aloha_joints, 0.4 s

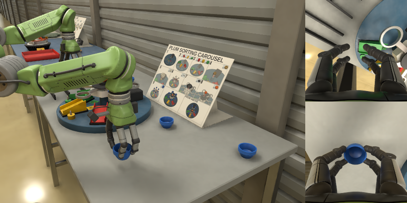R joints 36 -3 32 74 133 130 7, 414 -439 79, 0 0 -100, 0 100 0, 40, tips 19 -30 145, 18 26 146, -18 25 145, -18 -29 146. L joints 0 -25 71 64 126 140 -113, 455 197 163, 0 0 -100, 51 -86 0, 31, tips 19 24 147, 18 -23 146, -18 -24 147, -18 23 147. Torso joints 808. Base. Camera 159 -1019 489, 49 78 -39, 85 -53 0
[-0.001, -0.443, 1.235, 1.109, 2.199, 2.443, -1.974, 0.25, 0.019, 0.024, 0.147, 0.018, -0.023, 0.146, -0.018, -0.024, 0.147, -0.018, 0.023, 0.147, 0.626, -0.045, 0.550, 1.297, 2.324, 2.265, 0.129, 0.32, 0.019, -0.030, 0.145, 0.018, 0.026, 0.146, -0.018, 0.025, 0.145, -0.018, -0.029, 0.146, 0.808, 0.000, 0.000, 0.000]

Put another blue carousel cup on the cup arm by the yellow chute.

[-0.001, -0.443, 1.235, 1.110, 2.199, 2.443, -1.974, 0.25, 0.019, 0.025, 0.147, 0.018, -0.024, 0.146, -0.018, -0.024, 0.146, -0.018, 0.023, 0.146, 0.439, -0.177, 0.656, 1.404, 2.224, 2.410, 0.104, 0.20, 0.019, -0.025, 0.144, 0.018, 0.012, 0.141, -0.018, 0.012, 0.142, -0.018, -0.013, 0.142, 0.808, 0.000, 0.000, 0.000]
